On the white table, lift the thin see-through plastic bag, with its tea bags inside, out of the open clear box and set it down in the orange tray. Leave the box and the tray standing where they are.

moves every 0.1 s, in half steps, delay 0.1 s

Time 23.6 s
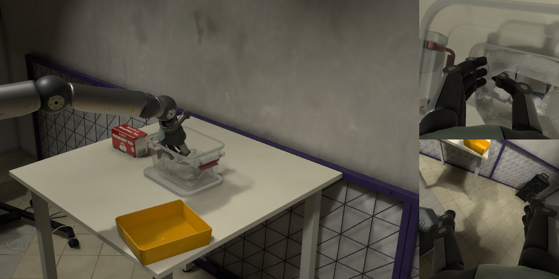C523 R348663425571546553570459441126t500425645i523574647m500574647r477574647e225652396 L472693676513587548576522439001t500508641i523489645m500489645r477489645e394614599

Lt500498500i500502500m500502500
Lt500498500
Li500502500m500502500r500501500
Lt500497500m500503500r500502500
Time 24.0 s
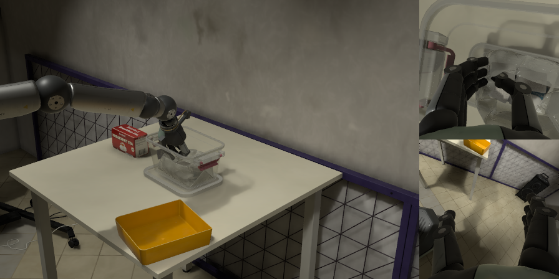C523 R348663425571546553570459441126t500425645i523574647m500574647r477574647e225652396 L472693676513587548576522439000t500507642i523491645m500490645r477492645e394614599

Lt500497499i500502500
Lt500496499m500504499
Li500502500r500502500
hold
Lt500496499i500502500m500505499
Lt500495498r500501499
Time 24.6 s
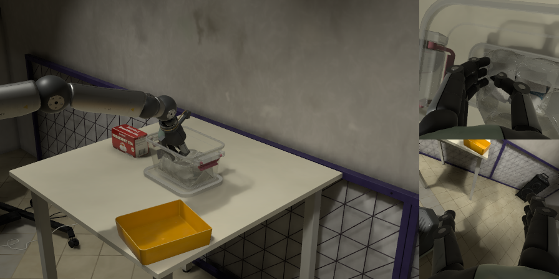C523 R348663425571546553570459441126t500425645i523574647m500574647r477574647e225652396 L472693676513587548576522439000t500506642i523494645m500490646r477494645e394614599

Lm500506498r500501499
Li500501500r500502500
Lr500501500
Li500501500
Lt500495498m500507498
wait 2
Li500501500r500501500
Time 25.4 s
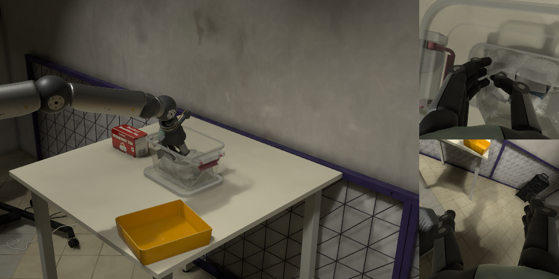C523 R348663425571546553570459441126t500425645i523574647m500574647r477574647e225652396 L472693676513587548576522439000t500506643i523496645m500489647r477497644e394614599

Lt500494498
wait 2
Lm500508497r500501500
Lt500494497i500501500
L496492499
L497484500
L499470499
L499458496m500509497
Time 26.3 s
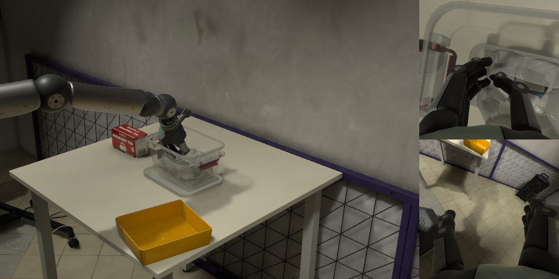C523 R348663425571546553570459441126t500425645i523574647m500574647r477574647e225652396 L472690676513587548576522439000t500506643i523496645m500489647r477497644e394613599

L500442492
L500428492e497448486
L498414490501502499500e496434484
L497402492503502497500
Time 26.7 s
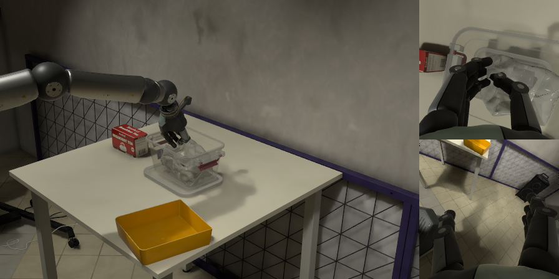C523 R348663425571546553570459441126t500425645i523574647m500574647r477574647e225651396 L472676675514586548576522438000t500506643i523497645m500489647r477497644e393601597

L497394492503502497500i500501500
L497392492504502496500
L498392490503502494500t500493497
L497392492504502496500r500501500
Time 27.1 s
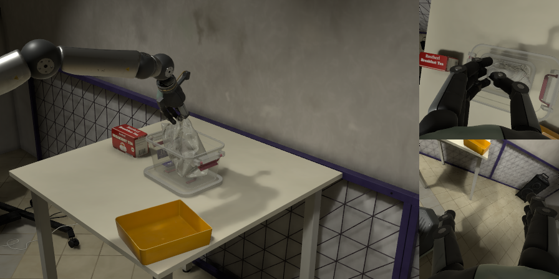C523 R348663425571546553570459441126t500425645i523574647m500574647r477574647e225652396 L473656673518585550575521438000t500506643i523497645m500489647r477497644e391590595

L497394494504500496500
L499392493504502496500
L497394494504502496500
L496396496503502494500
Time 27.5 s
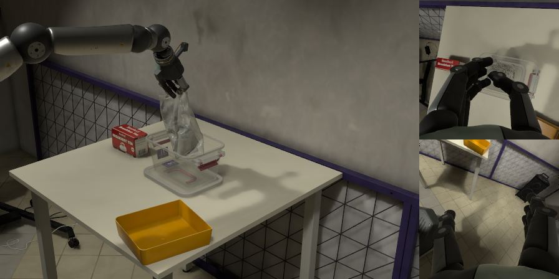C523 R348663425571546553570459441126t500425645i523574647m500574647r477574647e225651396 L473630672522583552575520437000t500506643i523497645m500489647r477498644e386577591

L497406497
L496420499501500499500
L497444500
L499464499501500499500
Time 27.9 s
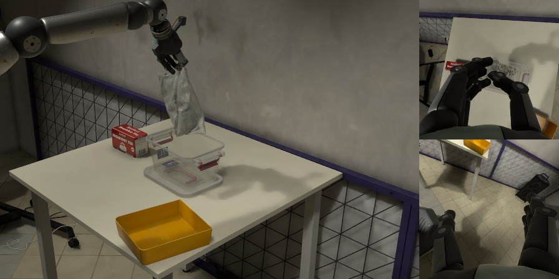C523 R347663425571546553570459441126t500425645i523574647m500574647r477574647e225651396 L473614671523582553575519437000t500506643i523497645m500489647r477498644e385575591

L497480500
hold
hold
hold
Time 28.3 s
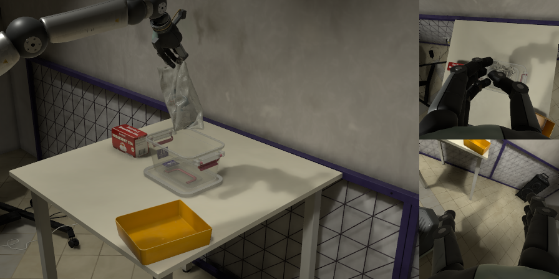C523 R348663425571546553570459441126t500425645i523574647m500574647r477574647e225651396 L473611671524581553575519437000t500506643i523497645m500489647r477498644e385575591

hold
hold
hold
hold
hold
